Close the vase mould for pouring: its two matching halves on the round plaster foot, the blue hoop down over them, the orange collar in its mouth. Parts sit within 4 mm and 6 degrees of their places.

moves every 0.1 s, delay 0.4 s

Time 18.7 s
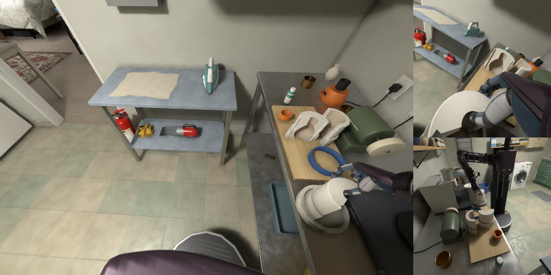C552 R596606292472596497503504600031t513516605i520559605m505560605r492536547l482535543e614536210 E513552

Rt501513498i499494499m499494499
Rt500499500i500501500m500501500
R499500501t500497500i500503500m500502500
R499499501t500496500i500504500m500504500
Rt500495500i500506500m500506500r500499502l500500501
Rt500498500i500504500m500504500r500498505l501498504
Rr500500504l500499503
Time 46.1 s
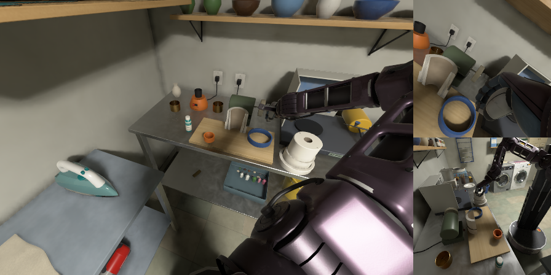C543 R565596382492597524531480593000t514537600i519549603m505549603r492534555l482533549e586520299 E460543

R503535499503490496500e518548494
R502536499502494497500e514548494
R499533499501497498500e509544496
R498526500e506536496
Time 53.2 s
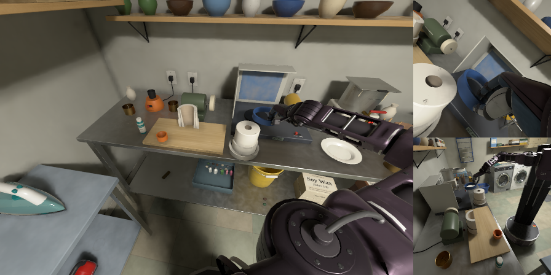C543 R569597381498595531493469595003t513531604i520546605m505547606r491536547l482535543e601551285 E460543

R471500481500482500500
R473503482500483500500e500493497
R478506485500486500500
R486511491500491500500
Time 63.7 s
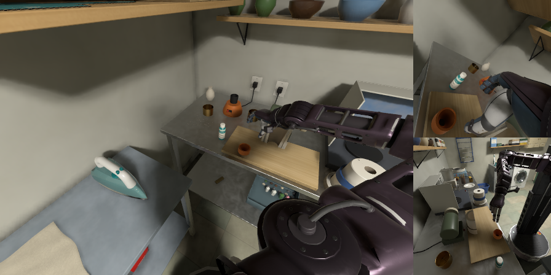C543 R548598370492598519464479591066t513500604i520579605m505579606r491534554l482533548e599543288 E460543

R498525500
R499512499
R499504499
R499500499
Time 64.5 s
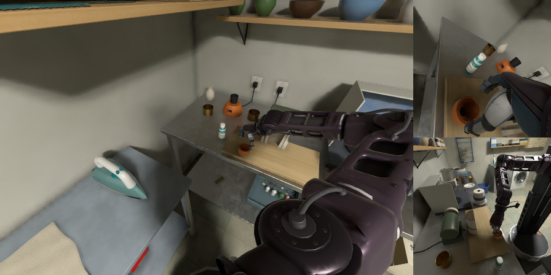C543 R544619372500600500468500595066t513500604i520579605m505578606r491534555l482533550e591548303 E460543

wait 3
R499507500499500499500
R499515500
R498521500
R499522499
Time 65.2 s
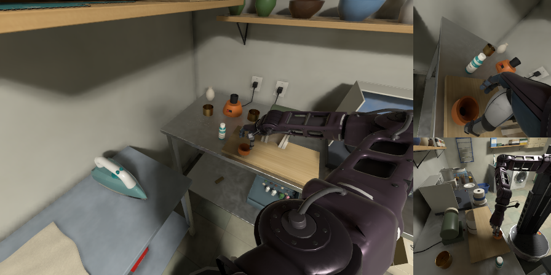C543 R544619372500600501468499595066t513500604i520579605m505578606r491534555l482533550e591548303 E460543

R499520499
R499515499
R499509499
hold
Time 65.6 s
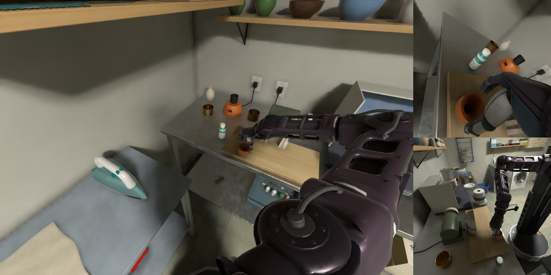C543 R544625373500600500468501595066t513500604i520579605m505578606r491534555l482533550e590549305 E460543

hold
hold
Rt500506500i500489500m500489500
hold
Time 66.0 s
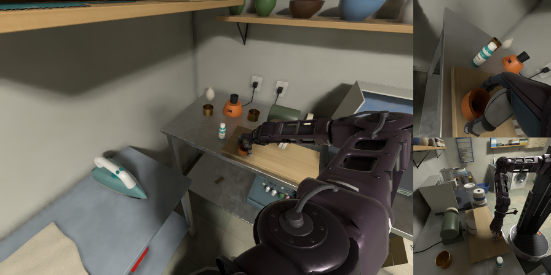C543 R544631372500600500468501595066t513500604i520579605m505578606r491534555l482533550e589551307 E460543

Rt500506501i500496500m500495500
Rt500506500i500497500m500497499
Rt500506500m500497499
Rt501514499i499492499m500492498r500500498l501500498
Rt501522498i499489499m500488498
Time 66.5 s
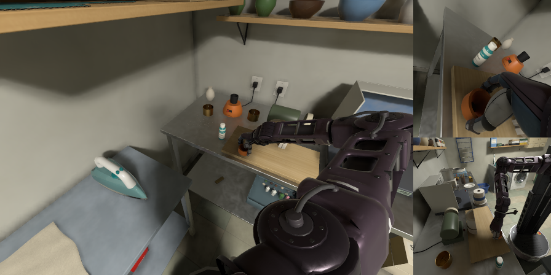C543 R544631372501600500468501595052t513505604i520570605m505569606r491534555l482533550e589551307 E460543

Rt501523497i499489499r500500498
Rt501524496i499488498m500487497r500500498l501500498
Rr500500498
Rt501523497i499489499r500500498l500500498
Rt501522497i499490499m500489497r500500498l500500498
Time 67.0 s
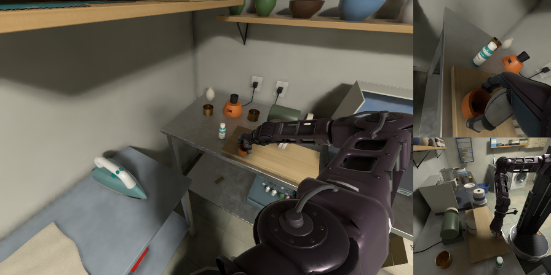C543 R544631372501600500468501595049t513507605i520568605m505568605r491534554l482533548e589551307 E460543

Rt501520498i499491499m500490498r500500498
R499495500t501518498i499492499r500500498l500501498
R499488500m500491498r500501498
R499478499t501517498r500501498
R499467499l500501499e508495489
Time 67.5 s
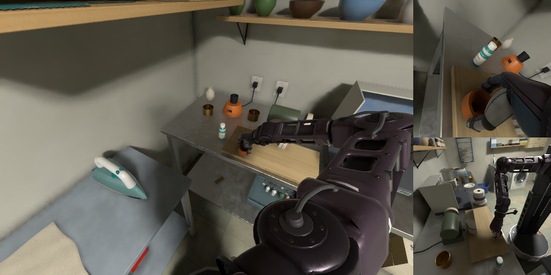C543 R544631372501600500468501595048t512507605i520568605m505568605r491534551l482533546e589551307 E460543

R499458499
R499453499
R499452499r500501499
R499454499
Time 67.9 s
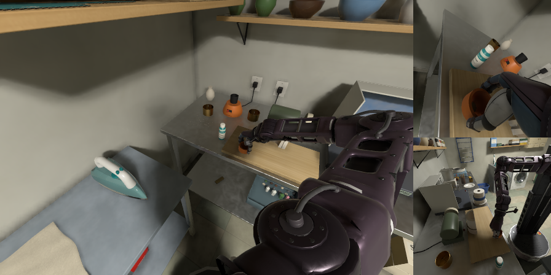C543 R544626372501600500468501595049t513507604i520568605m505568605r492534548l482534544e590550305 E460543

R499463500r500501499
R499473500
R498484500
hold
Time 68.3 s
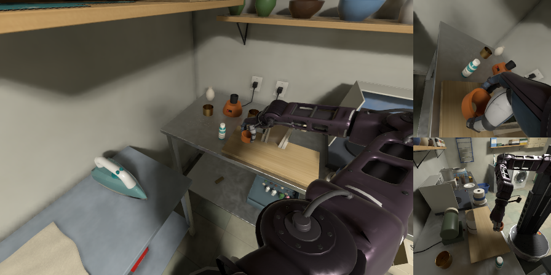C543 R544608372501600500468500595049t513507604i520568605m505568605r492535548l482535543e593547300 E460543

R499498500
hold
hold
B497498497
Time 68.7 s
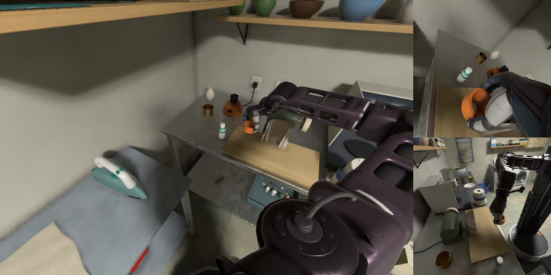C543 R544596372500600500468500595049t513507604i520568605m505568605r492536547l482535543e594545299 E460543

B488494487
B475487473
B463481459
B453477448
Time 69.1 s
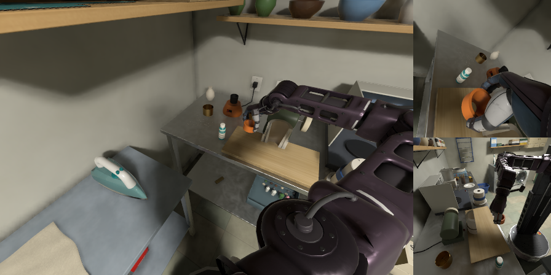C543 R544595373501600500468501595049t513507604i520568605m505568605r492536547l482535543e594545299 E460543

B447474442
B444473439
B445473440
B450476444
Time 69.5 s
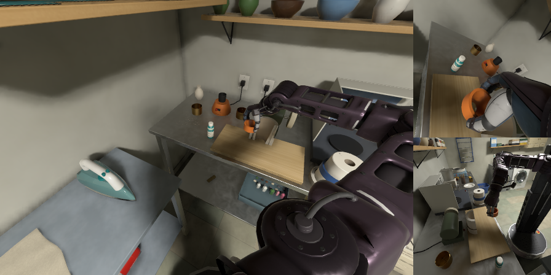C543 R545596372501600499468501595049t513507604i520568605m505568605r492536547l482535543e596545297 E460543

B458479453
B469485466
B482491481
hold
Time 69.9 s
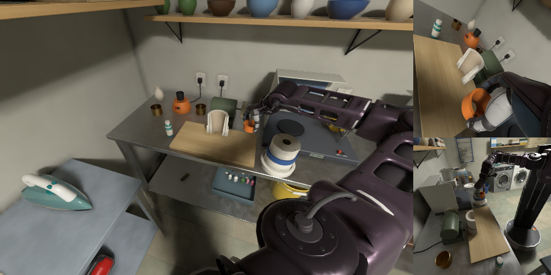C543 R544596372500600500468501595049t513507604i520568605m505568605r492536547l482535543e593545298 E460543

hold
hold
hold
hold
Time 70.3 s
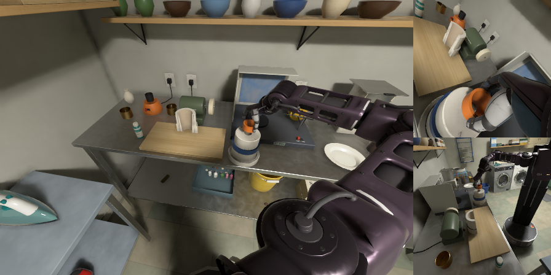C543 R543595373500600500468500595049t513507604i520568605m505568605r492536547l482535543e592546300 E460543

hold
hold
hold
R498493500500500499500
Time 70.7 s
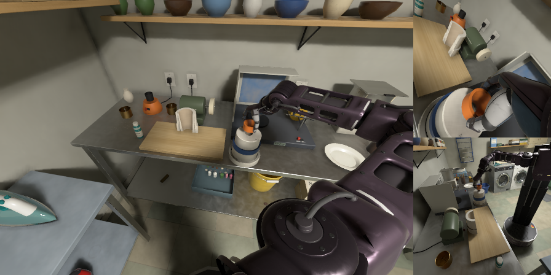C543 R544595372501600500468501595049t513507604i520568605m505568605r492536547l482535543e594545298 E460543

R498487499501501497500
R497489499503503492500
R495496499504504488500
R494502499504504487500
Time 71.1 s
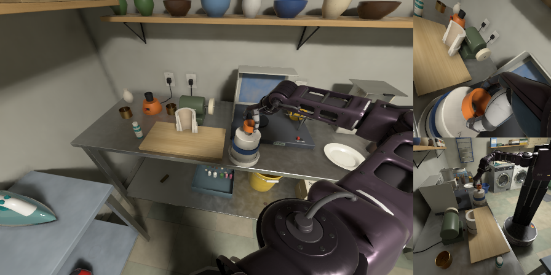C543 R544595373501600500468501595049t513507604i520568605m505568605r492536547l482535543e594545299 E460543

R495505500504504488500
R497510500502503492500
R498514499501501497500
R499510499m500492499
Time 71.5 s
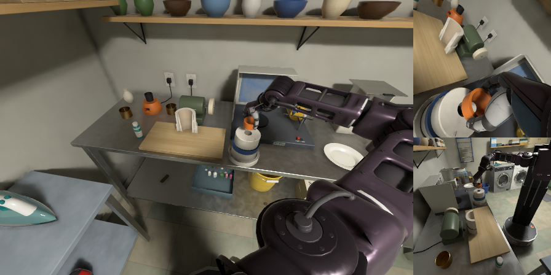C543 R543592373510599503471500596049t513507604i520568605m505568605r492536547l482535543e593546301 E460543

hold
R499500499
hold
hold
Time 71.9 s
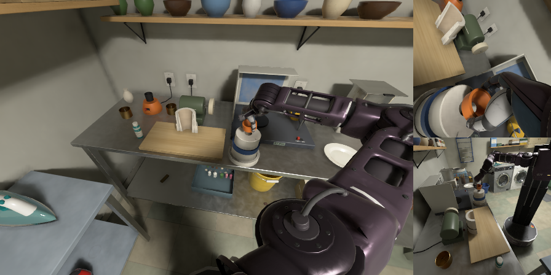C543 R543596373522597506475500597049t513507604i520568605m505568605r492536547l482535543e591547304 E460543

R499502500500500499500
R499504500499500498500
R499505500499500498500
R498505500
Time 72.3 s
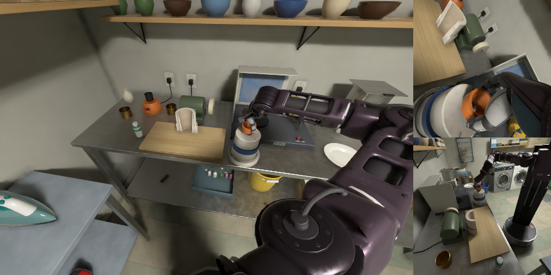C543 R543597373522597506475500597049t513507604i520568605m505568605r492536547l482535543e591547304 E460543

R498505500500500500500
R498504500499500504500
R499503499498500508500
R502502499497500510500
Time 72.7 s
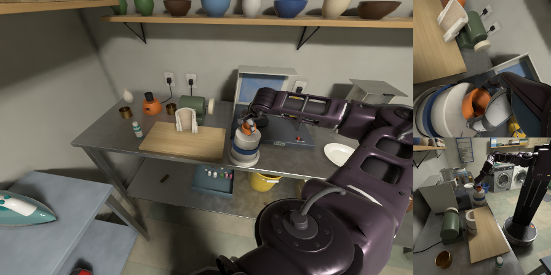C543 R543599373524597505475501597049t513507604i520568605m505568605r492536547l482535543e590547305 E460543

R503502500497500511500
R503503501498500511500t502516499i499493500
R503504501498500509500
hold
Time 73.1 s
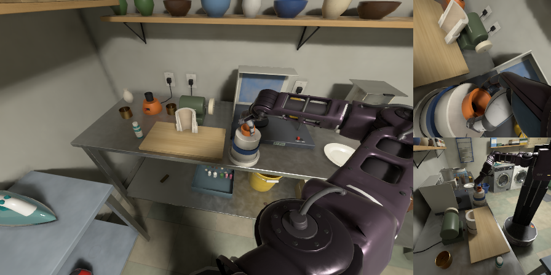C543 R542601373517599503475502597049t513507604i520568605m505568605r492536547l482535543e590547304 E460543

Rt501518498i499492499
hold
hold
Rt500512499i499494499m500494499
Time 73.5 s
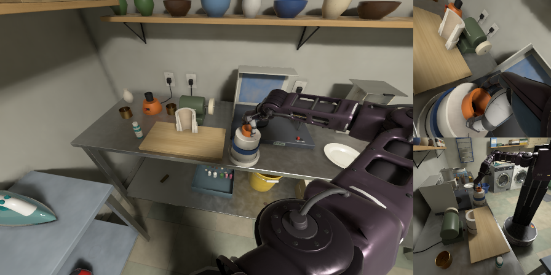C543 R543602373503600499474501597049t513507604i520568606m505568606r492536547l482535543e592546301 E460543

Rt500503500i500499500m500499500
R499499499t500498500i500501500m500502500
Rt500497500i500504500m500504500
Rt500495500i500507500m500507500r500500501l500500501
R499499500r500500503l500500502
Rt499499500r500499503l500499502
Rt499501500r500498505l501498505
R499498499t499495500i500506500m500507500r500500503l500499503
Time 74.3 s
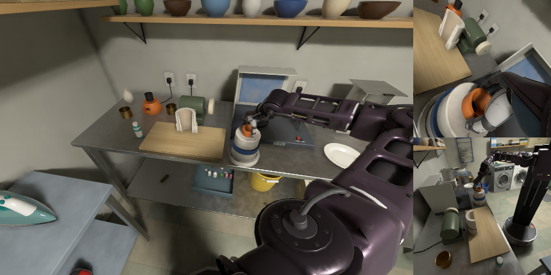C543 R544602373503600499474502597055t513504604i520571605m505571606r492536547l482535543e592545301 E460543

R499491499t500493500i500508500m500508500r500500503l500500503
R499483498
R498477494r500500502
R497475487l500500501
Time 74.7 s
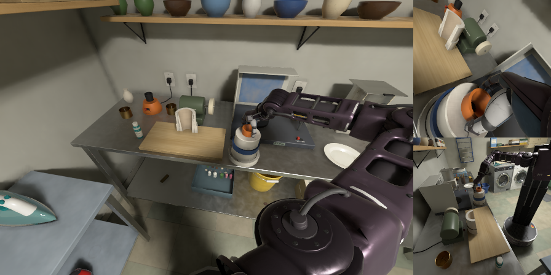C543 R544602373503600499474502597062t513502604i520576605m505576606r492534552l482533547e592546301 E460543

R495476474r500500501e508497485
R493479463r500499501e511494478
R493480456l501499501e511491474
R493481455
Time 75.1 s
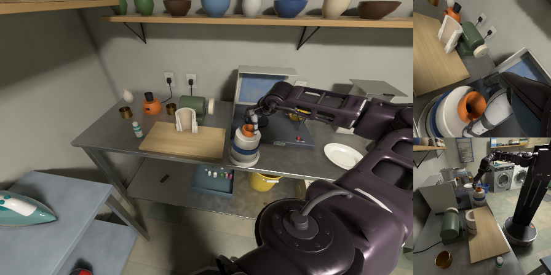C543 R543595372503600499474501597077t513495604i520584605m505584606r492535554l482533549e593545300 E460543

R492482457
R493484461
R494488471
R496492481
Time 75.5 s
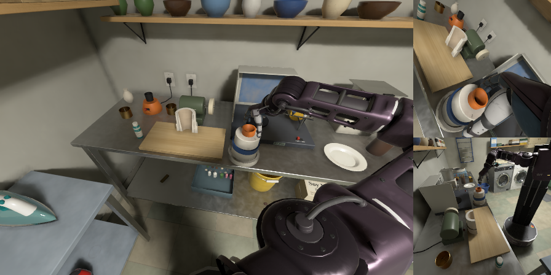C543 R541586357503600500474501597077t513495604i520584605m505584606r492534555l482533550e597542291 E460543

R497496491
hold
hold
hold
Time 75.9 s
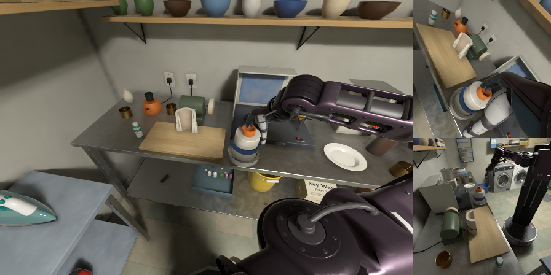C543 R539580343503600500474501597077t513494604i520584605m505584606r492534555l482532550e600539283 E460543

hold
hold
R498500500
hold
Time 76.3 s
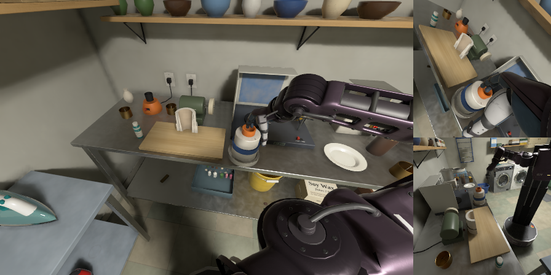C543 R539579341503600499474501597077t513494604i520584605m505584606r492534555l482532550e600538281 E460543

hold
hold
hold
hold
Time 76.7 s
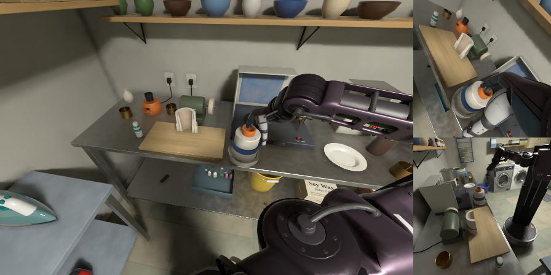C543 R539579341503600499474502597077t513494604i520584605m505584606r492534555l482532550e600538281 E460543

hold
hold
hold
hold
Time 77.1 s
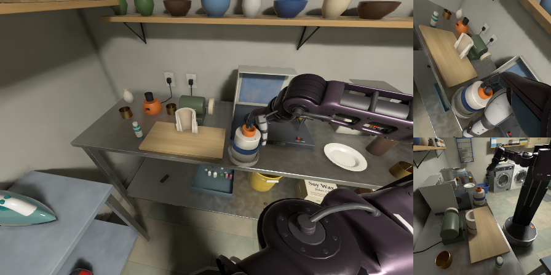C543 R539579341503600499474502597077t513494604i520584605m505584606r492534555l482532550e600538281 E460543

done
